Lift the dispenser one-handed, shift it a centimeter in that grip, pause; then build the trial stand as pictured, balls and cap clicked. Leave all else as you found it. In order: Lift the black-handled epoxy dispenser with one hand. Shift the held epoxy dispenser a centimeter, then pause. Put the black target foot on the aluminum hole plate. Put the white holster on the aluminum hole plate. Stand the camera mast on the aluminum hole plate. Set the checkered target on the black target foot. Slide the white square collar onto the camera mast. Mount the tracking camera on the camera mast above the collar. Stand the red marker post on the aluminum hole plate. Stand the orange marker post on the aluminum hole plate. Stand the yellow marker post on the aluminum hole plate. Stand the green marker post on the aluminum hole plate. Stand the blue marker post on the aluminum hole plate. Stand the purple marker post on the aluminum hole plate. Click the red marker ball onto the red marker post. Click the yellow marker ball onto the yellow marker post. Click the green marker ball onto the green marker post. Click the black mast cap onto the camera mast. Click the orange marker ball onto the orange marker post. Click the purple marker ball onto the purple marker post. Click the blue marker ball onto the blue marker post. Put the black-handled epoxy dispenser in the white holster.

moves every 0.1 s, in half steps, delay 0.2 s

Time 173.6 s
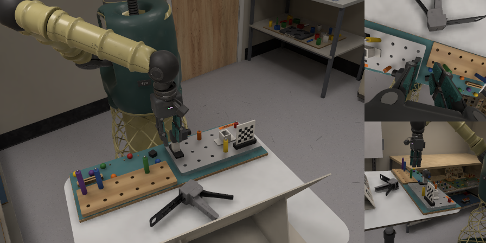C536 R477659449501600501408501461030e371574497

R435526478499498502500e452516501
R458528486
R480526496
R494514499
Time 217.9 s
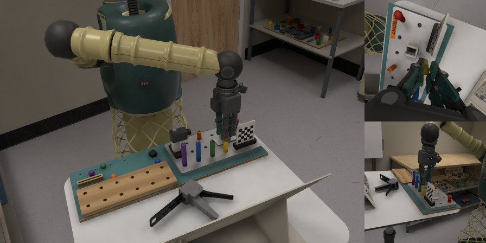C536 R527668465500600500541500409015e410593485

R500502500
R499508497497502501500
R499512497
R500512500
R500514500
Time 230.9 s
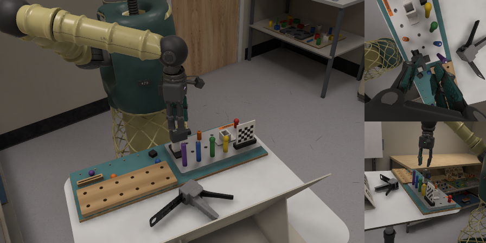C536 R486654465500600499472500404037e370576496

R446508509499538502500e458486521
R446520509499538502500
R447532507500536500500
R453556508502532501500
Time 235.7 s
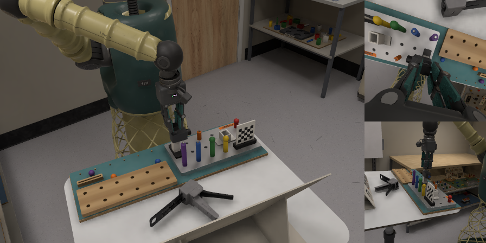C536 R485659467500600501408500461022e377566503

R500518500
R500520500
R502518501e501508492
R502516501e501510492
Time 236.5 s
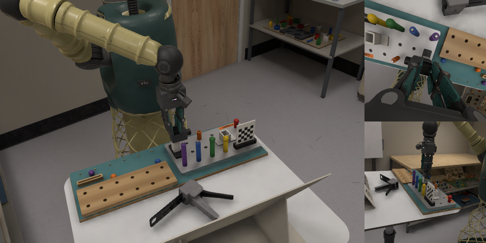C536 R485662467500600500408500461022e377567502

R500502500500498500510
R500500500500498500508
hold
hold
hold
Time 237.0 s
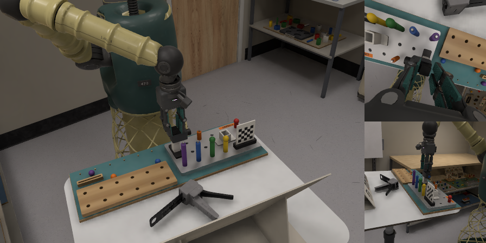C536 R485662467500600500408500460030e377567502

hold
R498480499
R491462496
R463466486e459496508
R431484472500502500496e437506505
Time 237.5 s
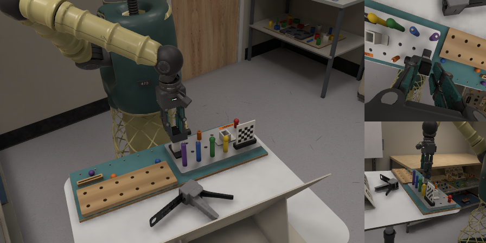C536 R485660467500600500408500460030e376566504

R415510465e428516501
R412528466500500500500e428522499
R416536468e433524499
R417538466e437524499
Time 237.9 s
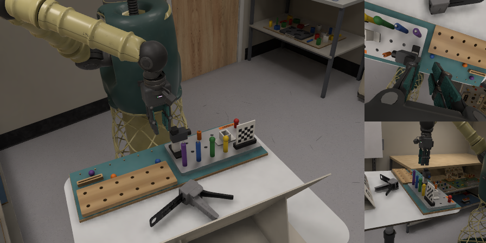C536 R470658461500600500408501461026e361569504

R417540466e437526499
R417542466e439528500
R420544467e443530501
R424546469e447530501
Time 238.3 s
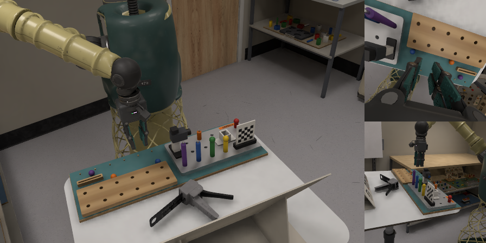C536 R452667454501600500408501461026e347575504

R435548474e457528499
R450546480e469526497
R468538488
R485528495
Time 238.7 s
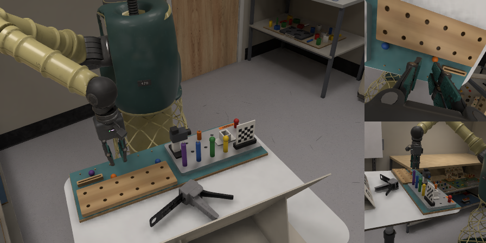C536 R436677448500600501408501461026e337581504

R496514498
hold
hold
R501500503500498500500
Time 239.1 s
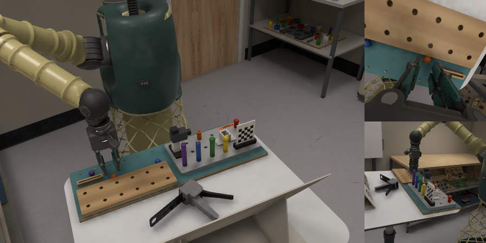C536 R433682447500600500408500461026e336583503

hold
R500500500500500500500
hold
hold
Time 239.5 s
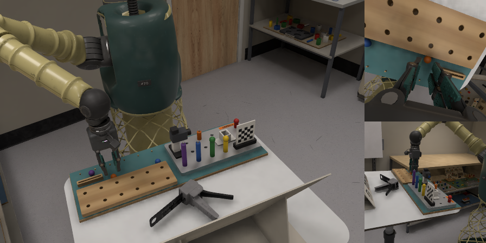C536 R433682447500600500408500460026e336583503

R502514501
R502530501
R500532500
R500522500e500510491
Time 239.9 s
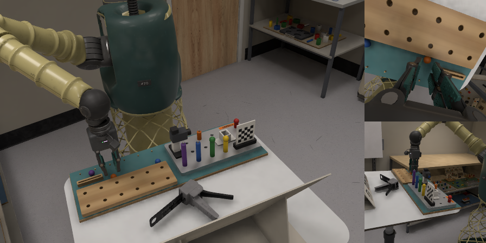C536 R433684447500600500408500460026e337583502

R500510500e499508493
Re501502498
hold
R502500501500500500482
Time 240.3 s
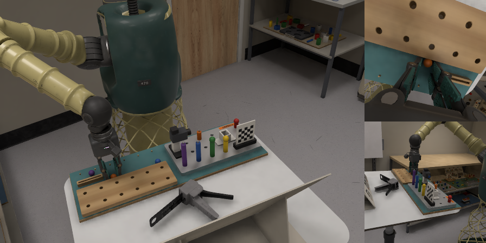C536 R433689447500600500408500460026e337585501

hold
R500500500
hold
hold
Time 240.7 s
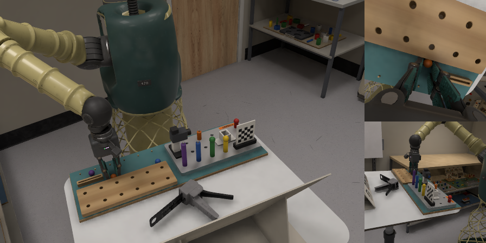C536 R433689447500600500408500460018e337585501

hold
R500476500
R502450501e494484515
R508424506e496476520
R519412511e506468522
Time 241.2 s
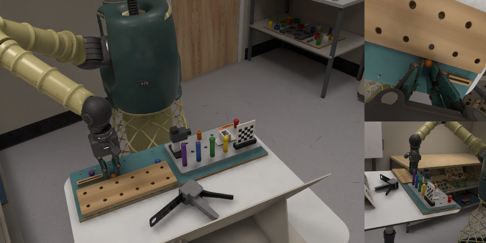C536 R433686446500600500408500460018e336583503

R539414521e522462519
R560428533e536462512
R576444542e550464505
R584462548e558468502
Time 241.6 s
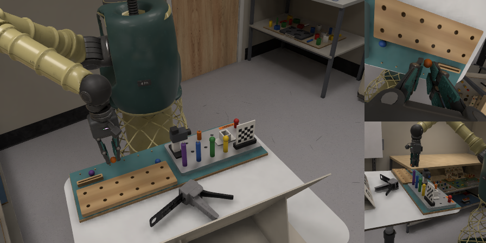C536 R439668450500600500408500460018e340575507

R587476551e564472498
R589482552e565474496
R589484552e567476497
R590484553e571478498
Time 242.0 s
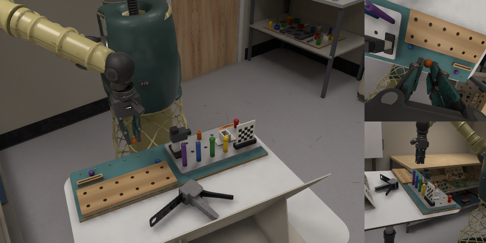C536 R457660460499600500408500460018e354568507

R590484553e574480500
R593484552e575480502
R590486553e575482502
R590490553e577486503
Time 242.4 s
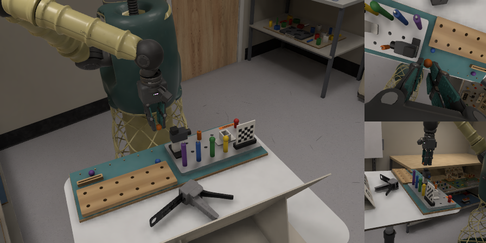C536 R476657471499600500408500460018e370563507

R589504552e578492501
R581522549e578498497
R566546540e567506492
R543560526e551514488
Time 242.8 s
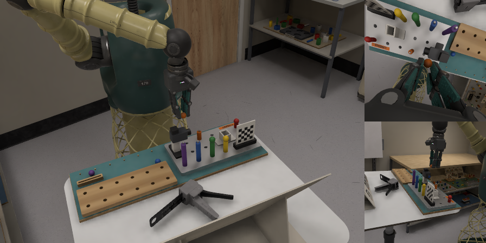C536 R496656482499600500408499460018e387561507

R520560513e532518486
R507548505e516514488
R502532501e508510491
R500522500e505508493
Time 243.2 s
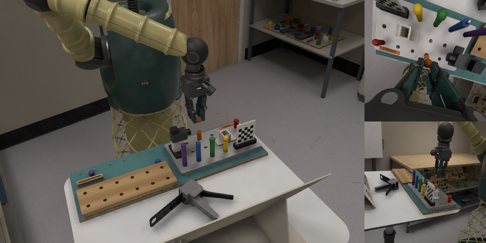C536 R504668487500600501408500460018e396564505

hold
R498504499
hold
hold
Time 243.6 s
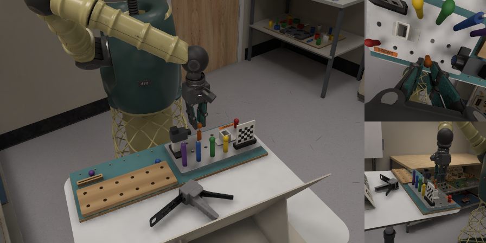C536 R504672487500600500408500460018e396565504

R499506502
R497510503
R497512503
R499512502
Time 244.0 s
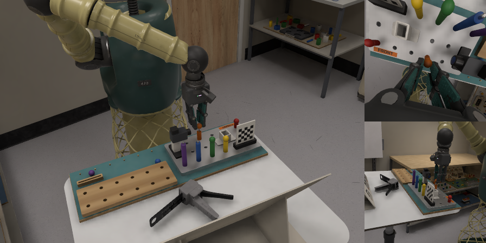C536 R504673487500600500408500460018e396565504

R502514501
R502518501
R500518500
R497518501
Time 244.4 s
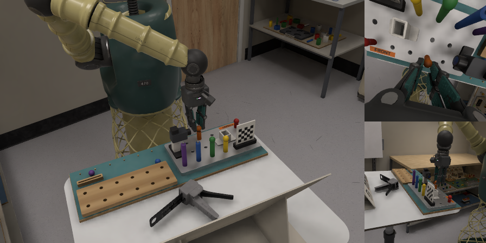C536 R504676487500600500408500460018e397566503

R497518501501500503500
R500518500503500503500
R500518500
hold
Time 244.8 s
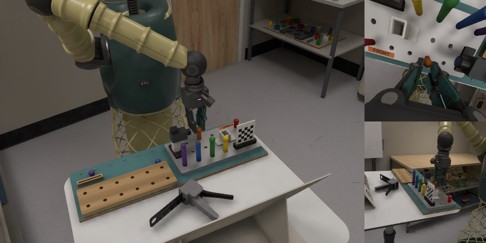C536 R503676487501600499408500460018e398565504

hold
R500510500
R500502500504500502510e498508490
hold
hold
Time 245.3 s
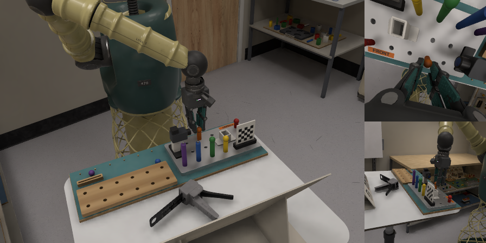C536 R504676487500600500408500460018e397566503

R499498502
hold
hold
hold
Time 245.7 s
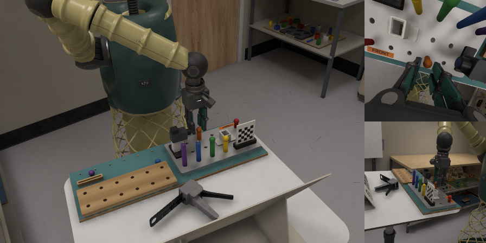C536 R503677487500600501408500460028e397566502

R500482500
R500460500
R498434499e482482516
R493420497500500500506e472480518
